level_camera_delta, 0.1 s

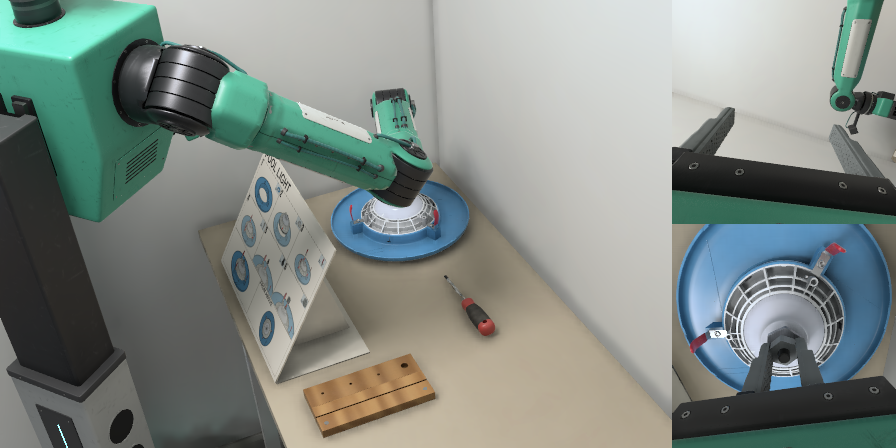R 22 1107 1680, 0 100 0, 92 0 39, 27. L -297 796 1609, 95 -26 14, 26 96 2, 110. Base. Camera 1202, -6 58 81, 99 10 0

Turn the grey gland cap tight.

R500497500500500499473 L499500499 B500500500
